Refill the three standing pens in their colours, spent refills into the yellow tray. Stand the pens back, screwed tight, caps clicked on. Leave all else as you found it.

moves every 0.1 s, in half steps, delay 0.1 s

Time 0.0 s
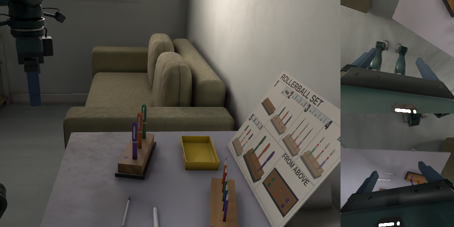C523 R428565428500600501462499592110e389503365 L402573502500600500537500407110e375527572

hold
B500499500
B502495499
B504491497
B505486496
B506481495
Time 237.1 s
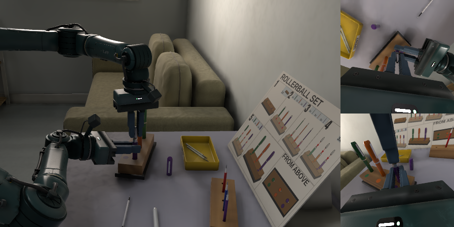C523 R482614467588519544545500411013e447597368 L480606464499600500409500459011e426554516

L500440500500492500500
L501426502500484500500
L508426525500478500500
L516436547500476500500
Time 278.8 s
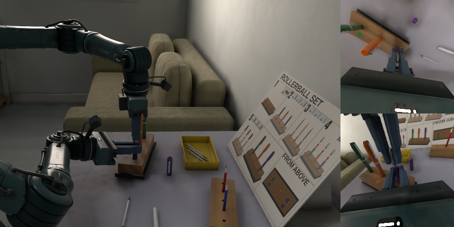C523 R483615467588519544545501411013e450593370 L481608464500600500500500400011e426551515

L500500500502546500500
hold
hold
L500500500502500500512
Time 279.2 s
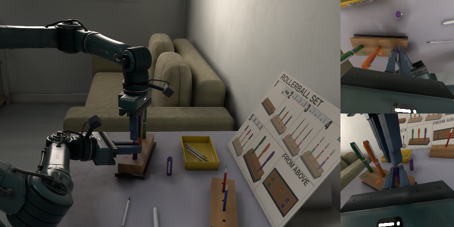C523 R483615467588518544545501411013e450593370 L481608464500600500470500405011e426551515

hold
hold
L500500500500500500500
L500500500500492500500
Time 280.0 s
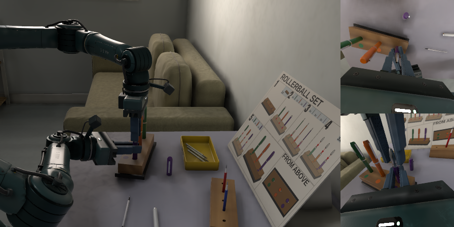C523 R483615467588519544545500411013e450593370 L481608464500600501511501401023e426551515

L500500500500384500500
L498500500500384498500
L498500500500384498500
L500500500500386500500
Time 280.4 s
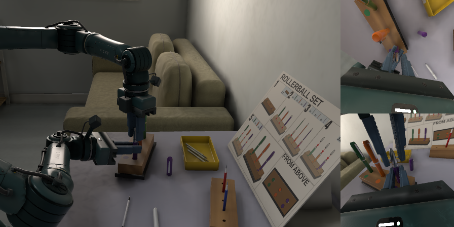C523 R483615467588519544545500411013e450593370 L480608464500600501582500442023e426552515

L500500500500386500500e500496500
L500500500500384498500
L500500500500384498500
L500500500500386500500
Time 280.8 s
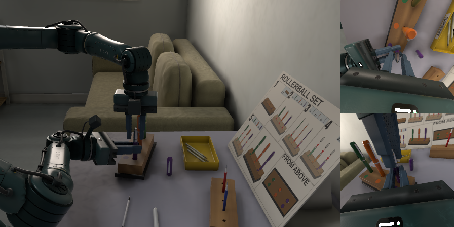C523 R483615467588519544545500411013e450593370 L481608464500600501598500522023e426552515

L500500500500386500500
L500500498500384498500
L500500500502384499500
L500500500502384500500
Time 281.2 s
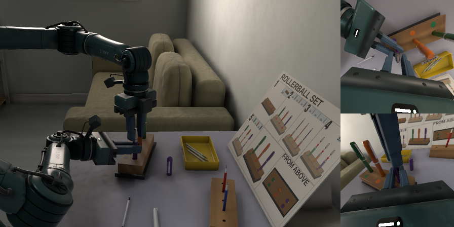C523 R483615467588519544545500411013e450593370 L481608464500600501549499587023e426553515

L500500500500386500500
L500500500500386498500
L500500500500384498500
L500500500500384498500
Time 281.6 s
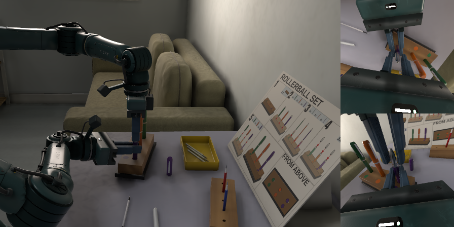C523 R483615467588519544545500411013e450593370 L480608464500600501469499595023e426553515

L500500500500384500500
L500500500500386500500
L500500500502386500500
L500500500502384499500
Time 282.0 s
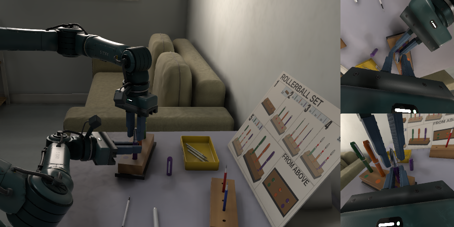C523 R483615467588519544545500411013e450593370 L481608464500600501409499540023e426555515

L500500498500384498500
L500500500500394498500
L500500500500432500500
L500500500500474500500
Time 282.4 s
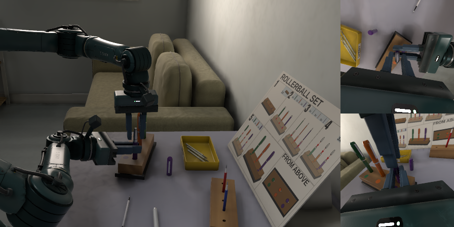C523 R483615467588519544545500411013e450593370 L481608464500600501407500464023e426556515

hold
L500500500500500500500
L500500500500500500477
hold
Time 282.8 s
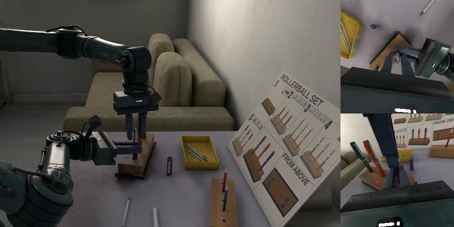C523 R483615467588519544545500411013e450593370 L481608464500600501409500459021e426556515

hold
hold
L500500500500508500500
L500500500500546500500
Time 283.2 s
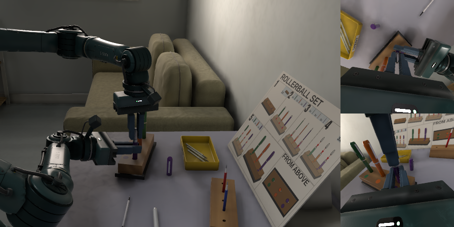C523 R483615467588519544545500411013e450593370 L480608464500600501408500460011e426556515

L500500500500588500500
L500500500500610500500
L500500500500614502500
L500500500500616502500
